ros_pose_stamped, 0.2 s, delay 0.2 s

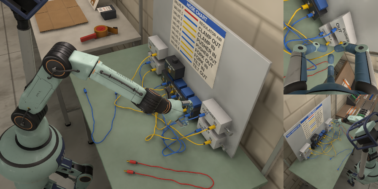R 651 -27 217, 67 31 -68, 68 -62 39, 22, tips 0 -19 132, 16 9 133, -16 10 132. Base. Camera 447 -811 1105, 1 72 -70, 100 -2 0
pose: {position: {x: 0.6509, y: -0.0274, z: 0.2168}, orientation: {x: 0.808, y: 0.434, z: 0.398, w: 0.025}}
gripper: {position: 0.0215}
thumb: {thumb_x: 0.0000, thumb_y: -0.0188, thumb_z: 0.1324}
index: {index_x: 0.0164, index_y: 0.0092, index_z: 0.1325}
middle: {middle_x: -0.0160, middle_y: 0.0097, middle_z: 0.1324}
base: {forward: 0.0000, left: 0.0000, turn_left: 0.000}

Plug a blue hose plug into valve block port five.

pose: {position: {x: 0.5575, y: 0.0292, z: 0.2122}, orientation: {x: 0.742, y: 0.550, z: 0.382, w: -0.027}}
gripper: {position: 0.0213}
index: {index_x: 0.0165, index_y: 0.0092, index_z: 0.1325}
middle: {middle_x: -0.0156, middle_y: 0.0091, middle_z: 0.1326}
base: {forward: 0.0001, left: 0.0000, turn_left: 0.000}
